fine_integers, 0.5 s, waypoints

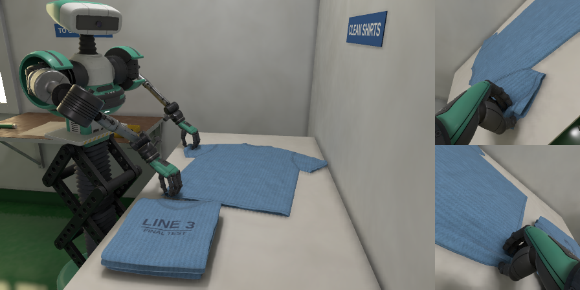R 385 -38 16, 2 0 -100, 100 9 2, 25, tips 15 24 124, 21 64 125, 4 64 125, -12 63 122, -27 64 109. L 217 436 16, 0 0 -100, -100 -8 0, 22, tips 15 -26 125, 21 -64 126, 4 -63 125, -12 -63 122, -27 -64 109. Base. Camera 995 -1013 589, -37 87 -32, 92 39 0
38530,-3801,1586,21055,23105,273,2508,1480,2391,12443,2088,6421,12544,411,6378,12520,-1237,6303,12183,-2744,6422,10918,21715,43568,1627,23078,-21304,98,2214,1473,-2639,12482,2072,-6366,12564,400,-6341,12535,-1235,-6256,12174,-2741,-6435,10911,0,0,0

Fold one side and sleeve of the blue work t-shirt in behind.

39259,-3787,1373,21053,23092,251,668,1480,3377,12457,2091,5463,12551,413,5429,12528,-1240,5166,12194,-2759,5448,10922,22388,43699,1405,23071,-21284,97,128,1541,-3786,12402,2074,-5158,12487,401,-5366,12533,-1236,-5288,12181,-2756,-5461,10915,3,0,0
